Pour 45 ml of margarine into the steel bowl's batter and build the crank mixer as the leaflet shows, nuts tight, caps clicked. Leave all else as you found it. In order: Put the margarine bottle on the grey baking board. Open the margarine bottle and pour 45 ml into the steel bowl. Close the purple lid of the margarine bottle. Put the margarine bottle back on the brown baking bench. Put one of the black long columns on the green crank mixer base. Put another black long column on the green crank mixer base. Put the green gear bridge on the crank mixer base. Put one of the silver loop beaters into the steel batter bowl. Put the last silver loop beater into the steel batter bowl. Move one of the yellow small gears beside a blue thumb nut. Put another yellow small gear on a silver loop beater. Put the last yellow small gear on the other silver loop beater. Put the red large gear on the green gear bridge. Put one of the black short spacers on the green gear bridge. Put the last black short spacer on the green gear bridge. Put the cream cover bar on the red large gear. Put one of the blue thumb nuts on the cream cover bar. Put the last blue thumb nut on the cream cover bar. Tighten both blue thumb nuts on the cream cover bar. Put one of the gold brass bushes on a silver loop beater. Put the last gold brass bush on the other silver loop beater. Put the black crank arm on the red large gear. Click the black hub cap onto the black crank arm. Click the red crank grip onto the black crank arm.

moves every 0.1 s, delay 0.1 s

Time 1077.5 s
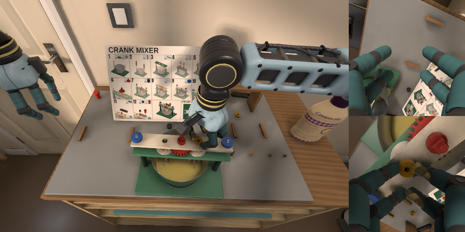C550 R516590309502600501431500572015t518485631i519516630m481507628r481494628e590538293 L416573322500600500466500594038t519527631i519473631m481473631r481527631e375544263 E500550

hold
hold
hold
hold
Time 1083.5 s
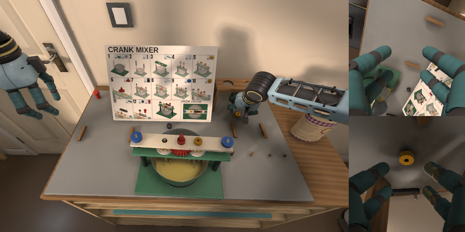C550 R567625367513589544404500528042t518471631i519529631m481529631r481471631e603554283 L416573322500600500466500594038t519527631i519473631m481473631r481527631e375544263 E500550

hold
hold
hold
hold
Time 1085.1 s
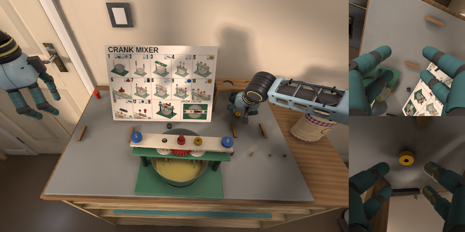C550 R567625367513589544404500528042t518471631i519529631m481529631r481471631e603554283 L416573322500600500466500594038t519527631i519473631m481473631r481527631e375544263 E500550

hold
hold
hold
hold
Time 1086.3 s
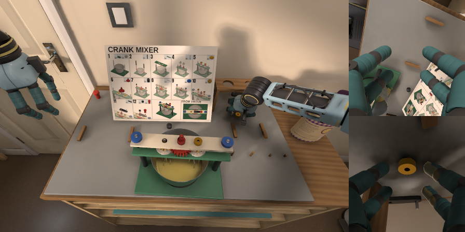C550 R568632370513589544404500528042t518471631i519529631m481529631r481471631e601557285 L416573322500600500466500594038t519527631i519473631m481473631r481527631e375544262 E500550

hold
hold
hold
hold
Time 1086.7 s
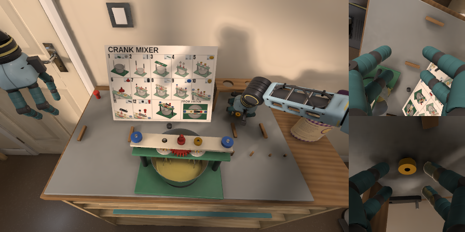C550 R568632370513589544404500528042t518471631i519529631m481529631r481471631e601557285 L416573322500600500466500594038t519527631i519473631m481473631r481527631e375544263 E500550

hold
hold
hold
hold
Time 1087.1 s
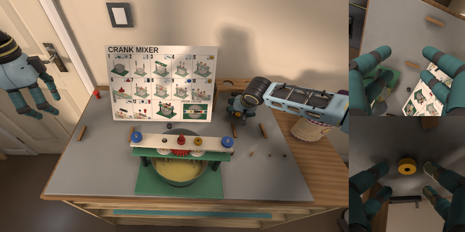C550 R568632370513589544404500528042t518471631i519529631m481529631r481471631e601557285 L416573322500600500466500594038t519527631i519473631m481473631r481527631e375544263 E500550

hold
hold
hold
hold
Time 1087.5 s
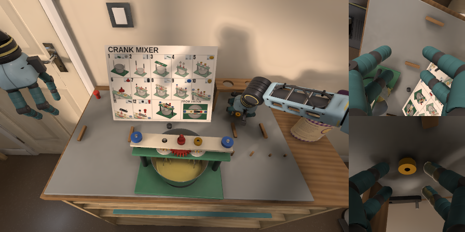C550 R568632370513589544404500528042t518471631i519529631m481529631r481471631e601557285 L416573322500600500466500594038t519527631i519473631m481473631r481527631e375544263 E500550

hold
hold
hold
hold
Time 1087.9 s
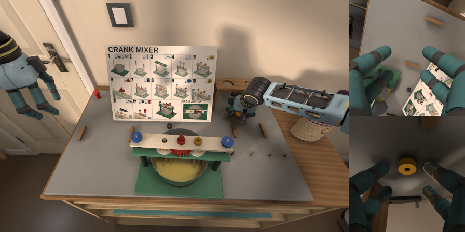C550 R568632370513589544404500528042t518471631i519529631m481529631r481471631e601557285 L416573322500600500466500594038t519527631i519473631m481473631r481527631e375544263 E500550

hold
hold
hold
hold
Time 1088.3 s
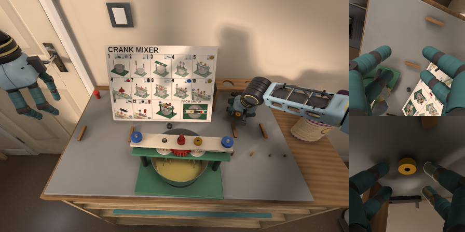C550 R568632370513589544404500528042t518471631i519529631m481529631r481471631e601557285 L416573322500600500466500594038t519527631i519473631m481473631r481527631e375544263 E500550

hold
hold
hold
hold
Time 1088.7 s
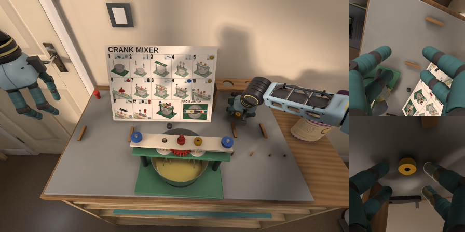C550 R568632370513589544404500528042t518471631i519529631m481529631r481471631e601557285 L416573322500600500466500594038t519527631i519473631m481473631r481527631e375544263 E500550

hold
hold
hold
hold
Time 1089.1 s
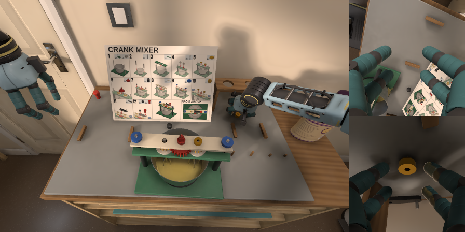C550 R568632370513589544404500528042t518471631i519529631m481529631r481471631e601557285 L416573322500600500466500594038t519527631i519473631m481473631r481527631e375544263 E500550

hold
Rt500504500i500497500m500497500r500504500
Rt500513500i500489500m500488500r500512500
Rt500513500i500489500r500512500
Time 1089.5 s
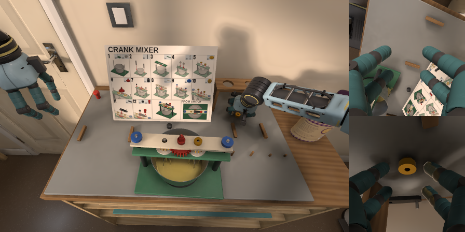C550 R568632370513589544404500528034t518475632i519526631m481526631r481475631e601557285 L416573322500600500466500594038t519527631i519473631m481473631r481527631e375544263 E500550

Rt500511500i500489500m500488500r500512500
Ri500496500m500495500r500506500
Rt500501499i500501500m500495500r500504500
Rt500504498i500495498m500497498r500504498
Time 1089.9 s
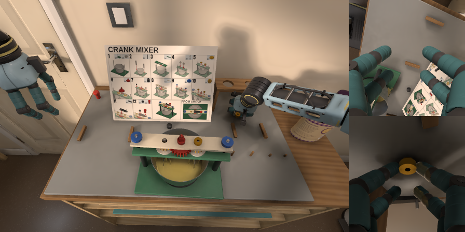C550 R568632370513589544404500528019t518484632i519519631m481515631r481486631e601557285 L416573322500600500466500594038t519527631i519473631m481473631r481527631e375544263 E500550

Rt500508497i500488496m500492497r500509496
R500499499t500510496i500483494m500488495r500513494
R499488494
R497474488t500510496e508488494
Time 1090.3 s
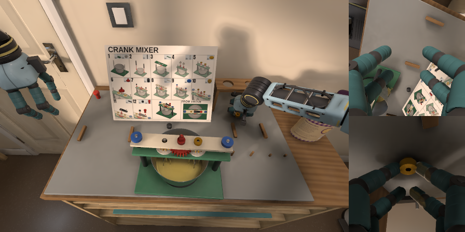C550 R568631369513589544404500528015t518486631i519517631m481507628r481495627e601557285 L416573322500600500466500594038t519527631i519473631m481473631r481527631e375544263 E500550

R492459483e511482491
R486450479e510479492
R481445478e508480494
R476445479e503481497
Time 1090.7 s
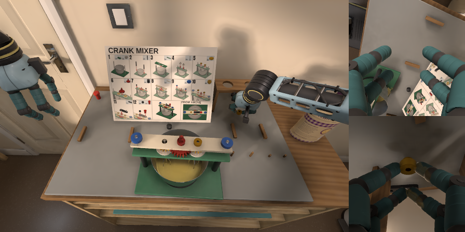C550 R564618364513589544404500528015t518486631i519518631m481507628r481495627e605551281 L416574322500600500466500594038t519527631i519473631m481473631r481527631e375545262 E500550

R474445480e498478501
R473445479e496480503
R472444479e494480504
R472444479e492479505
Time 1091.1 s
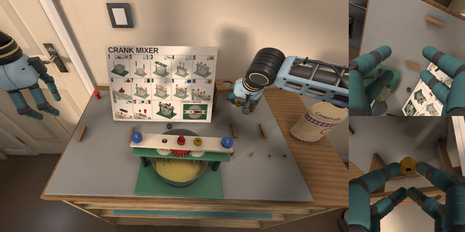C550 R554596356513589544404500528015t518486631i519518631m481507628r481495627e605543282 L416573322500600500466500594038t519527631i519473631m481473631r481527631e375544263 E500550

R470447477e489479507
R467451475e487479508
R461463471e481480512
R455476466
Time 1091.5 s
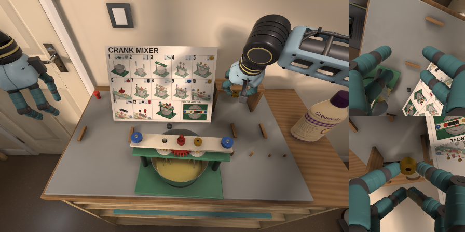C550 R542579348513589544404500528015t518486631i519518631m481507628r481495627e601536284 L416573322500600500466500594038t519527631i519473631m481473631r481527631e375544263 E500550

R450488463
R448495462
R448499461
R448501461
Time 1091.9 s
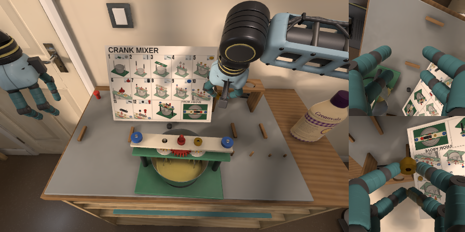C550 R526576337513589544404500528015t518486631i519518631m481507628r481495627e591531291 L416573322500600500466500594038t519527631i519473631m481473631r481527631e375544263 E500550

R448502461e457489518
R449504461
R449505461
R451506462
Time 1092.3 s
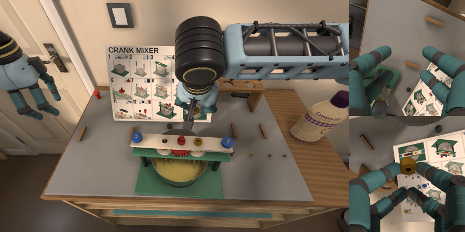C550 R508577323513589544404500528015t518486631i519518631m481507628r481495627e575528297 L416573322500600500466500594038t519527631i519473631m481473631r481527631e375544263 E500550

R457505467
R466504473
R480503483
R492501491
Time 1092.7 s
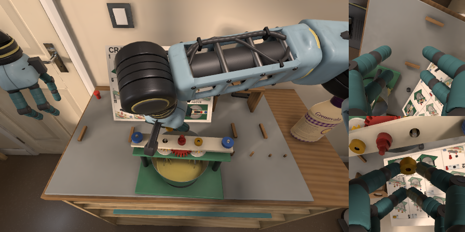C550 R493578312513589544404500528015t518486631i519518631m481507628r481495627e561527299 L416574322500600500466500594038t519527631i519473631m481473631r481527631e376544263 E500550

R499500497
Rt501509497i500484494
hold
hold
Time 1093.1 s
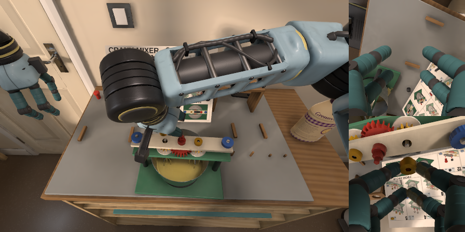C550 R492579311513589544404500528015t519486631i519517631m481507628r481495627e560527299 L417573322500600500467500594038t519527631i519473631m481473631r481527631e375544263 E500550

hold
hold
hold
hold
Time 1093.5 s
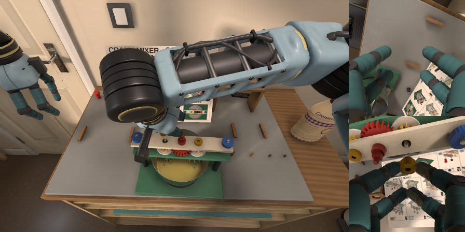C550 R491579311513589544404500528015t519486631i519517631m481507628r481495627e560527299 L416573322500600500466500594038t519527631i519473631m481473631r481527631e376544263 E500550

hold
hold
hold
hold
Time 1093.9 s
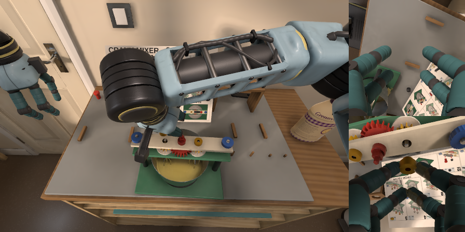C550 R491579311513589544404500528015t519486631i519517631m481507628r481495627e560527299 L416573322500600500466500594038t519527631i519473631m481473631r481527631e375544263 E500550

hold
hold
hold
hold
